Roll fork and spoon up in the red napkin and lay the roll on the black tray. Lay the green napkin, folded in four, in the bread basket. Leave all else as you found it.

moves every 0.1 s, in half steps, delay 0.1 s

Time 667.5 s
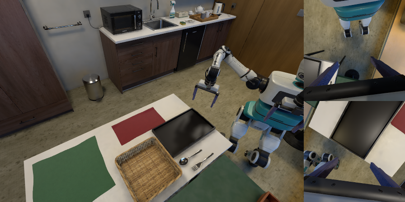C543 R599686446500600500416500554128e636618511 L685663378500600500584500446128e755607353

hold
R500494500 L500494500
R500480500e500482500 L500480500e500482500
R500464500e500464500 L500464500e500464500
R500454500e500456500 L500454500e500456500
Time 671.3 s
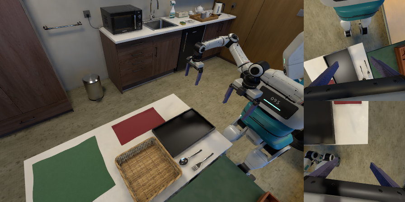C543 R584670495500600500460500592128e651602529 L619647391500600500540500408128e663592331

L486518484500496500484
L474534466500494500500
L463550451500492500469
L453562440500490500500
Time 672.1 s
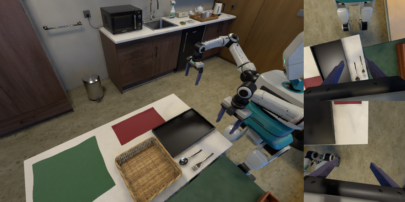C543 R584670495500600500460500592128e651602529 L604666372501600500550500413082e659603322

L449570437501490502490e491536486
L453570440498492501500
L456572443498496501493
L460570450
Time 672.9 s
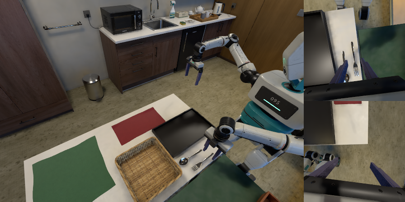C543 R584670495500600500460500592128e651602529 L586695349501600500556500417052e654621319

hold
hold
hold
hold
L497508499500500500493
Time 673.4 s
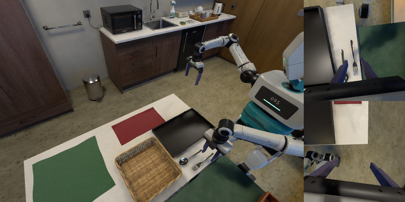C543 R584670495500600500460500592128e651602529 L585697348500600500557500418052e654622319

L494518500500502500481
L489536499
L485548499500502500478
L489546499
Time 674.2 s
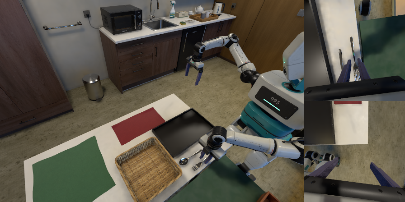C543 R584670495500600500460500592128e651602529 L582710348500600500556500417025e651631322

L500522500500500500474
hold
L500504500
hold
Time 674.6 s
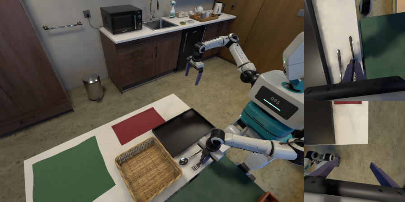C543 R584670495500600500460500592128e651602529 L582714348500600500556500417006e651633322

L500504500500502500500
hold
L500504500500500500500
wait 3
L500502500
L500490500
L500474500
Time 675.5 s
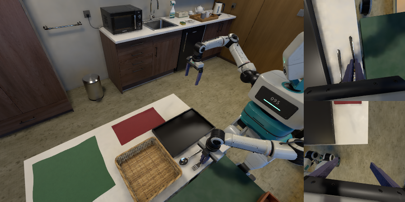C543 R584670495500600500460500592128e651602529 L582714348500600500556500417006e651633322

L500444500
L502422499
L504410499500496500500
L513412494500490500500e514446491
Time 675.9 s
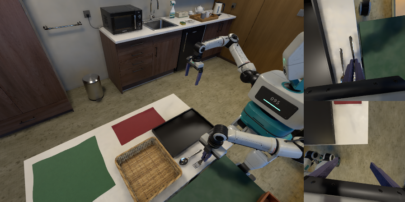C543 R584670495500600500460500592128e651602529 L582703347500600500556500417006e652627321

L538438481500474500500
L564466470499456498500
L574486463501448497500
L576492462502446499500
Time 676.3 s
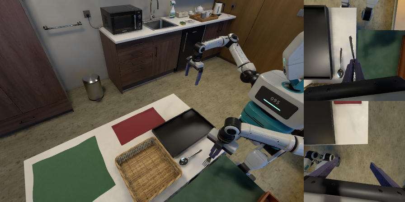C543 R584670495500600500460500592128e651602529 L590689344499600499571500430006e659617313

L577494464502444499500
L578494463501444497500
L578494463501446497500e563476454
L577494464501446497500
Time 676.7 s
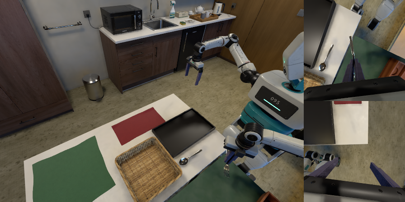C543 R584670495500600500460500592128e651602529 L607688335499600500594501465006e673612298

L576494462499444498500
L576494462499444498500
L576494462501446497500
L575494465501448497500
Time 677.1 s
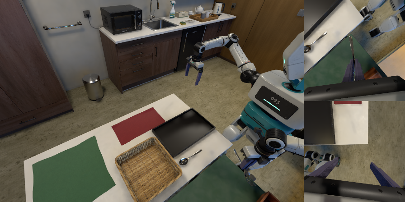C543 R584670495500600500460500592128e651602529 L624686327499600500600501507006e688608289

L560496472499458498500
L542498480499472498500
L520498489499486498500
hold
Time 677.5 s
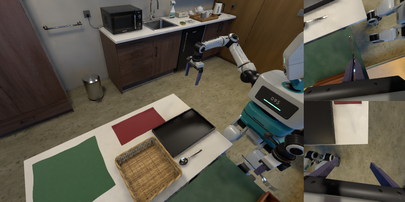C543 R584670495500600500460500592128e651602529 L637685321499600500592500538006e702609283

hold
hold
L500500500
R499502498
R496504493497498503500
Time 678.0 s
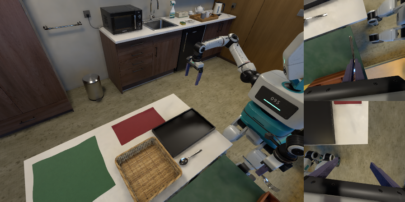C543 R584670495500600500460500592128e651602529 L638685320500600500592500540006e702609283

R489508487493496504500 L500500500500498500500
R482510479489494506500
R477512470486492509500 L500500500500500500500
R472514461484490514500
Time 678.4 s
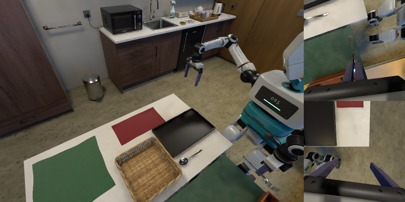C543 R582672492497600495457503590128e651604530 L638685320500600500591500541006e703609283

R467516452480488515500
R463514441477486518500
R459510429473484522500
R458504417472482524500
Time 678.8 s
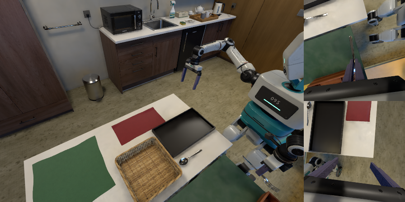C543 R575675481487597479448511585128e649612533 L638685320500600500592500540006e703609283

R454498406468482525500
R453488396465480528500
R455474384463478534500
R459458372460478537500
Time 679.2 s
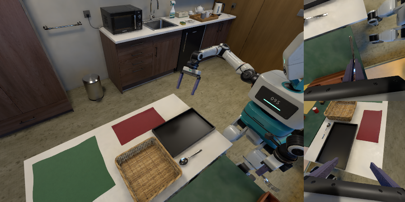C543 R565674461474585455434518573128e644624534 L638685320500600500592500540006e703609283

R463444365458478539500
R465436364462476544500e453574480
R461436372472476556500e451566472
R457452396487480563500e456550470
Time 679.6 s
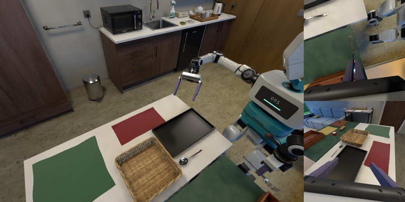C543 R557663432463558427417515554128e635639531 L638685320500600500592500540006e703609283

R456478430505484566500e466538473
R456498456517488564500e473528477
R458504463521492563500e475524477
R464502461525492563500e475522475
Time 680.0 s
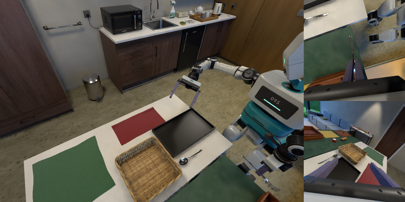C543 R547657414451538422413472541128e626649524 L638685320500600500592500540006e703609283

R471496457529488566500e474520473
R478488453529486568500e477522474
R487482449529486573500e475516470
R494472449532486578500e478512473
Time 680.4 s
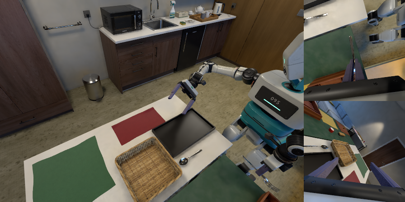C543 R541656404442527423437426523128e621653518 L638685320500600500592500540006e703609283

R498460456536488583500e482510477
R498448469540492588500e485506482
R499438477542494594500
R504428469541492598500
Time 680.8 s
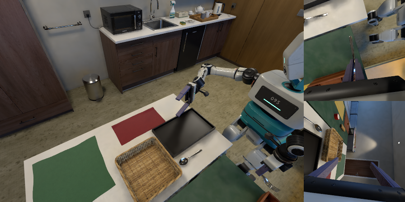C543 R540648395438509422494400493128e616655513 L638685320500600500592500540006e703609283

R514428447537488599500
R533434415532480601500
R556452384530470604500
R582476365532464603500
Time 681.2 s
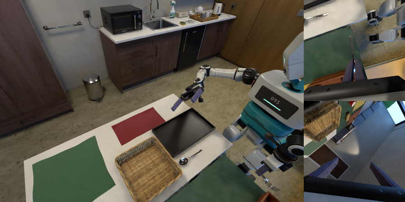C543 R544632382448486416566431471128e611656506 L638685320500600500592500540006e703609283

R601506361534460601500
R612538368537456599500e459484410
R614568382539454599500e465478408
R608596401542452595500e472472410
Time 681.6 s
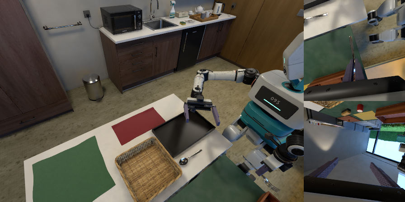C543 R568635349496489401598517495128e599653482 L638685320500600500592500540006e703609283

R593612425544452593500e478462415
R573624448545452590500e485460417
R552628472546452586500e490456421
R528626495547452579500e496450425
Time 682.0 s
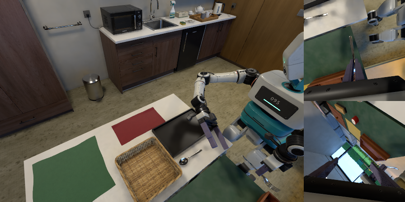C543 R587660334528531409557571541128e596645463 L638685320500600500592500540006e703609283

R503616516550456574500e501454428 Le501494502
R480598530550460568500e505456433
R465576539548462562500e510460435
R454554545546466554500e513466443
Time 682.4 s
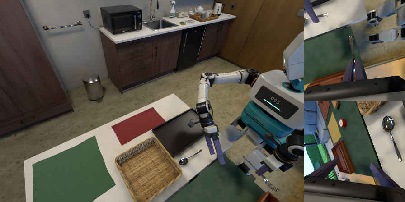C543 R588682337526571434503567574128e596638451 L638685320500600500592500540006e703608283

R448532545541472547500e513470451
R449514542537478540500e513474458
R455502536532480532500e514482460
R462494532527484525500e513486462 L500500500
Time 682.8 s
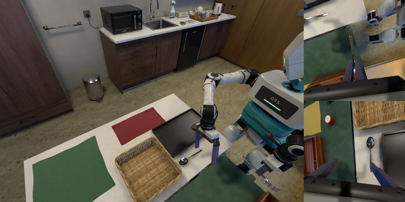C543 R575691348505595468462531587128e600631438 L638685320500600500592500540006e703608283

R467490528523488520500e512492473
R474488523520490515500e511494477
R481490519516492511500e509496478
R485492513511494509500e506498487
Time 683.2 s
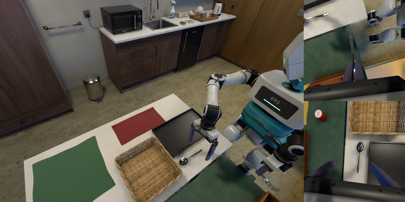C543 R569689353495598483451512587128e602629433 L638685320500600500592500540006e703608283

R491494509508496506500e505498490
R496496508505498503500
R499498503503500501500
hold
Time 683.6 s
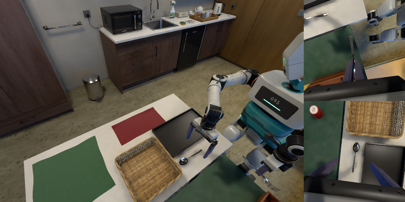C543 R567687356491599490448504585128e603629431 L638685320500600500592500540006e703608283

hold
R498510501500500500460
R498524501500500500460
R497534499502498499460
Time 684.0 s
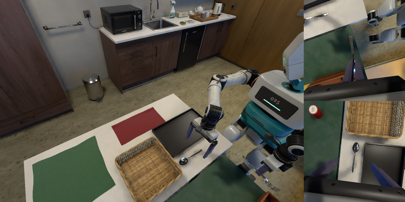C543 R566689356490599490448503585128e603630431 L638685320500600500592500540006e703608283

R497540499502498499460
R497542499500498500460
R497542499500498500460
R497540499502498499460
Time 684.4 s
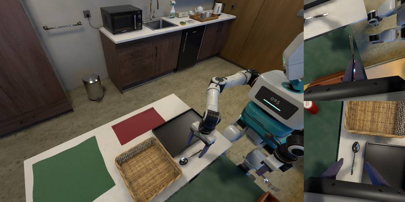C543 R566696355491599491447503585082e603633430 L638685320500600500592500540006e703608283

R497540497502498499471
R497538497
R497536497500500500497
R497536497
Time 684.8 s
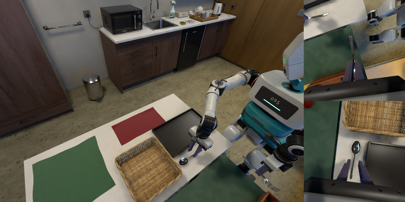C543 R565706355491599492446502584029e604639428 L638685320500600500592500540006e703608283

R497536497
R499532496
R497522497498500501471
R498512501
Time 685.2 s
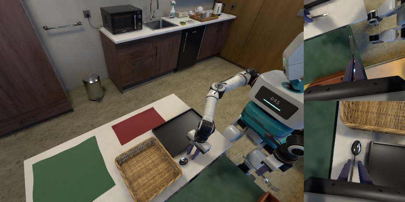C543 R565713354491599492446502584029e605642426 L638685320500600500592500540006e703608283

hold
R500504500
hold
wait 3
R500504500500502500500
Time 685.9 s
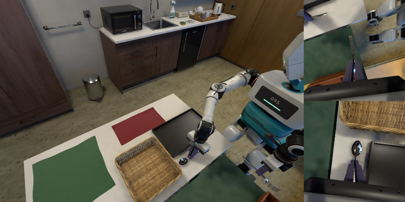C543 R564714354491599491446503584006e605642427 L638685320500600500592500540006e703608283

hold
R500502500500500500500
R500490500
R500470500
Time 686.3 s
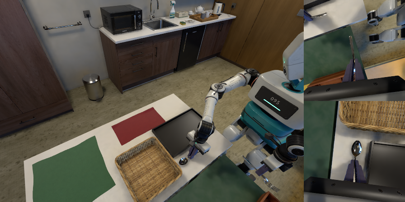C543 R564713354491599491446503584006e605642427 L638685320500600500592500540006e703609283

R500438500
R501414502
R504404505502504499500
R508408512502510499500
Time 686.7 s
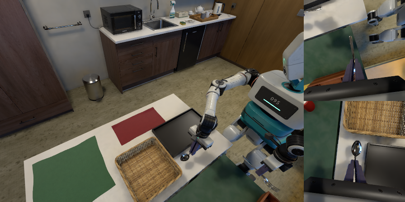C543 R564699355491599491447503585006e604636428 L638685320500600500592500540006e703608283

R520438535500528500500
R528472560500548500500
R534492571499556498500
R537498572501558497500
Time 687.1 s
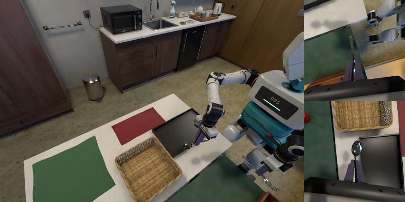C543 R569688364488599494471503596006e601628437 L638685320500600500592500540006e703609283

R538498570501558497500
R539498571501560497500
R537498572499560498500
R537498572499558498500
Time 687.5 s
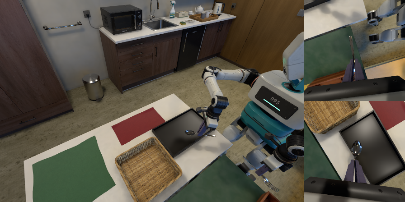C543 R578687379487599499515503599006e597627452 L638685320500600500592500540006e703609283

R539498571501558497500
R539498571501560497500
R538498570501560497500
R539498571501558497500
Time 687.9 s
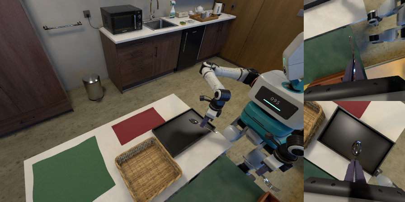C543 R587686397488599505561503579006e597626469 L638685320500600500592500540006e703609283

R541498571502558499500
R537498568502556499500
R531498555499548498500
R524498540499536498500
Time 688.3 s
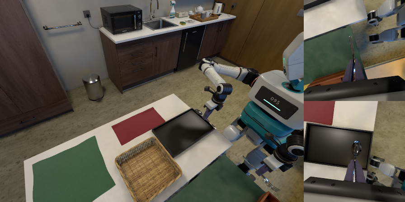C543 R594685410491599509586503551006e598626478 L638685320500600500592500540006e703609283

R513500521501518497500
hold
R500500500
hold
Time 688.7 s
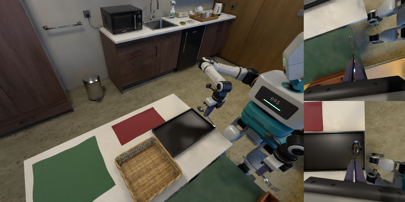C543 R596685414493599510591502541006e599627482 L638685320500600500592500540006e703608283

hold
B500500497
B500500490
B500500483
B500500476
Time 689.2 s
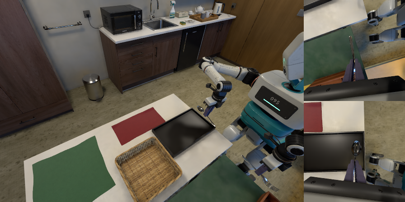C543 R597685416493599510592502539006e600626484 L637685321500600500592500539006e701608283

B500500470
R501500502 L498500501 B500500463
B500500457
B500500452
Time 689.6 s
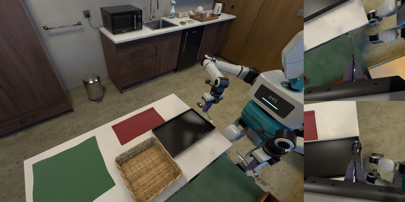C543 R597685426494599510595502531006e607626493 L628685328500600500595500531006e689608285

B500500446
B500500441
B500500436
R499500503501502502500 B500500432
